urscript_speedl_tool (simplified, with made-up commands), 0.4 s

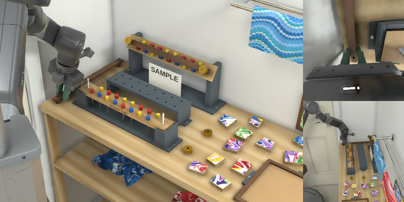R -284 922 1360, -23 96 18, 76 29 -59, 19. Camera 944, 0 57 82, 100 -1 0

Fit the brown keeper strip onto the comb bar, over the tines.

speedl(in_tool([-0.002, -0.037, -0.120, 0.00, 0.00, 0.00]), a=5)
rq_move(255)
